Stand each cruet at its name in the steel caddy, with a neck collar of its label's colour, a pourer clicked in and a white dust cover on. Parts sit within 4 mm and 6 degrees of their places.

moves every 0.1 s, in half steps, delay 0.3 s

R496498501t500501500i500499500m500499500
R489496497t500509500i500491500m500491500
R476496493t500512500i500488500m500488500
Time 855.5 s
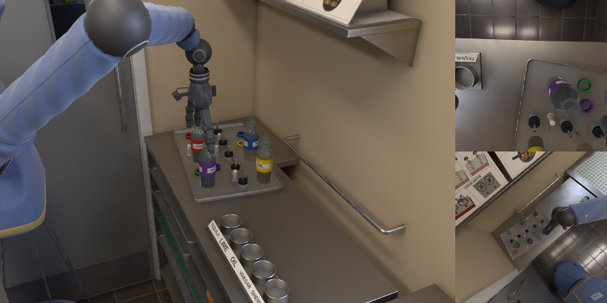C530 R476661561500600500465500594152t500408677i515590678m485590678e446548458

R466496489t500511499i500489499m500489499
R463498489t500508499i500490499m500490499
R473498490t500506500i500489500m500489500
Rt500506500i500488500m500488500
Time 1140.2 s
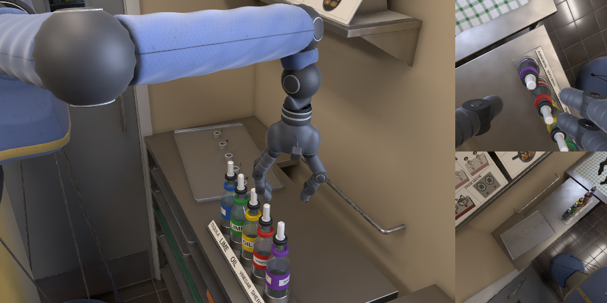C530 R530639452495600501401495512060t500458676i515540678m485540678e453538382

done
